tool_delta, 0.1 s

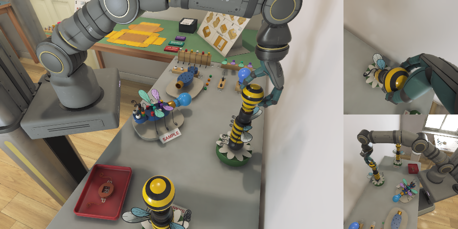R 212 323 411, -40 89 24, 75 46 -48, 51, tips 12 8 105, 20 72 105, 5 72 105. Base. Camera 594, -1 70 72, 100 2 0

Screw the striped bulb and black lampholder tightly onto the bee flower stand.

R500500501501535569485t501518498i500492499m501491499 B500500500
